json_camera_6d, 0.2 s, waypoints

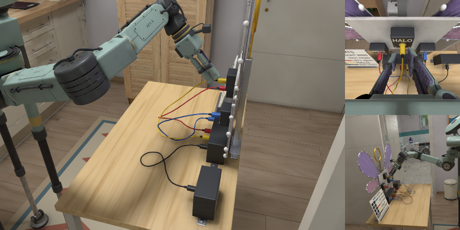R 128 -133 924, 62 73 28, -27 53 -80, 26. Base. Camera 675, 1 -83 -55
{"arm": {"position": [0.128, -0.133, 0.924], "rotation": [0.734, -0.428, -0.528, -0.268, 0.532, -0.803], "gripper": 0.026}, "base": [0.000, 0.000, 0.000]}

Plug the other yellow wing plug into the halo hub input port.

{"arm": {"position": [0.092, -0.150, 0.925], "rotation": [0.735, -0.428, -0.527, -0.266, 0.532, -0.804], "gripper": 0.040}, "base": [0.000, 0.000, 0.000]}
